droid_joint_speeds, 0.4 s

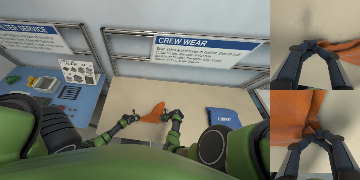R joints 25 -10 79 34 -91 50, 337 -272 825, 5 0 -100, 13 -99 1, 0, tips 0 -4 144, 12 9 146, -12 -2 143. L joints -38 -19 86 36 -31 113, 317 19 834, 21 0 -98, 25 -97 6, 0, tips 0 -4 142, 12 -4 147, -12 4 142. Torso joints 839. Base. Head 6 60. Camera 97 6 1828, 49 5 -87, 10 -100 0

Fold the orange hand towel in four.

[-0.09, 0.17, -0.17, -0.01, -0.01, -0.01, 1.00, 0.000, 0.000, 0.000, 0.000, 0.000, 0.000, 0.000, 0.000, 0.000, -0.02, 0.02, -0.03, -0.01, 0.02, 0.02, 1.00, 0.000, 0.000, 0.000, 0.000, 0.000, 0.000, 0.000, 0.000, 0.000, 0.000, 0.000, 0.000, 0.000, 0.00, 0.00]
